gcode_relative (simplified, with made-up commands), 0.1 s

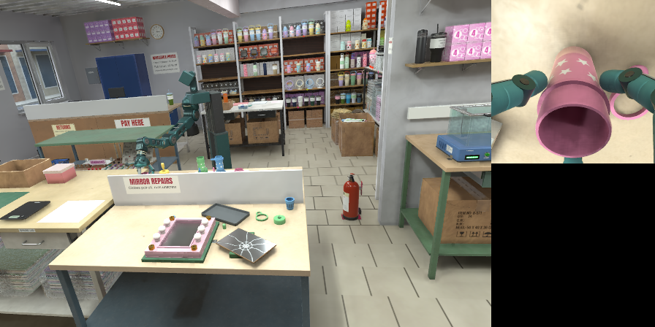R 564 431 86, 0 0 -100, -56 -83 0, 54, tips 0 -35 152, 31 18 152, -31 18 152. Base. Camera 699 2450 827, -37 -86 -35, -90 42 -9

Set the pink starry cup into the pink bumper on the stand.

G91 G1 X0.0 Y0.0 Z0.0 A0.0 B0.0 C0.0 S44.3
M100 (thumb) 0.0 2.6 0.0
M100 (index) -1.8 -1.0 0.0
M100 (middle) 1.8 -1.0 0.0
